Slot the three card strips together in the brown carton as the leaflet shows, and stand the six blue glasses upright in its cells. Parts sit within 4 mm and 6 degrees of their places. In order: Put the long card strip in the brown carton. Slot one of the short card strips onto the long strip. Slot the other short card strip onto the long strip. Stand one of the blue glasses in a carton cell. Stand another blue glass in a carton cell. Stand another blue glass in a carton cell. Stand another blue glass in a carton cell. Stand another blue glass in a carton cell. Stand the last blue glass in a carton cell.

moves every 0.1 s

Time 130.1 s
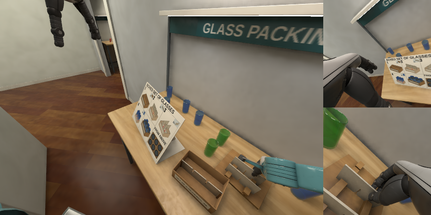C538 R606640305500600500579500561002t515539625i521556626m504555626e629550246 L448514336500600500473500404096t515512623i521394624m504394625e397520298

R500505500t500502500i500494500m500499500
R500502500t501507497i499497498m501498498
Rt501513495i499496497m501497497
Rt502516494i499494496m501495497
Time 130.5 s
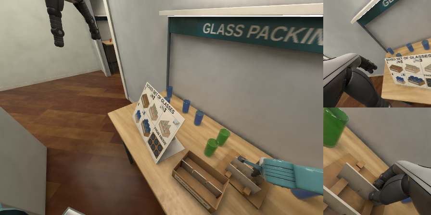C538 R607641305500600500579500561000t515539625i521554626m504554626e629551247 L448514336500600500473500404096t515512623i521394624m504394625e397520298

Ri499493497
Ri499492497
R500498500t501513495
R500489500
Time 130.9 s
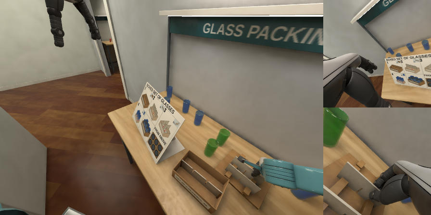C538 R607641305500600500579500561000t515541624i521554625m505555625e629551246 L448514336500600500473500404096t515512623i521394624m504394625e397520298

R499478500
R496467501
R492461501500498500500
R486467502500492499500e502482496
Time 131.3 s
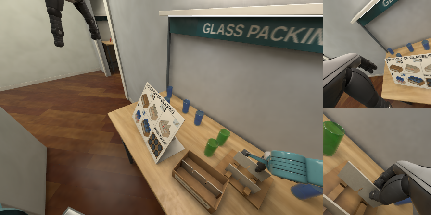C538 R605628305500600501578500562000t515541624i521555625m505554625e630545243 L448514336500600500473500404096t515512623i521394624m504394625e397520298

R480477502499485499500e501485498
R473484504499478499500e499490501
R468488505500474499500e498493503
R465492505500472499500e497493506
